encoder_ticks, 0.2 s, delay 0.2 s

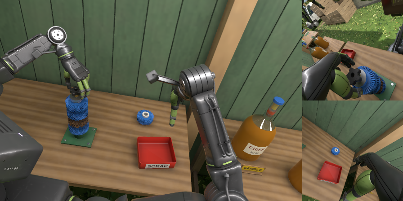R joints 153 71 -102 100 101 -101 30, 375 -375 1185, 0 0 -100, 100 0 0, 96, tips 15 -12 123, 21 106 124, 4 106 125, -13 107 122, -28 104 102. L joints 103 7 -77 42 126 -100 -71, 523 4 1049, 0 0 -100, 46 89 0, 66, tips 15 -6 124, 24 -87 125, 6 -87 125, -10 -40 66, -21 -39 59. Torso joints 313. Base. Camera -165 -291 1674, 75 -1 -66, 12 -98 15
3790,2853,890,3190,3195,897,2387,96,15,-12,123,21,106,124,4,106,125,-13,107,122,-28,104,102,3223,2132,1171,2531,3478,909,1240,66,15,-6,124,24,-87,125,6,-87,125,-10,-40,66,-21,-39,59,313,0,0,2048

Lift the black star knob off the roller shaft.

3791,2852,890,3191,3195,897,2388,96,15,-12,123,21,106,124,4,106,125,-13,107,122,-28,104,102,3222,2129,1172,2531,3477,911,1243,33,15,-23,124,24,-68,125,6,-69,125,-10,-40,66,-21,-39,59,313,0,0,2048
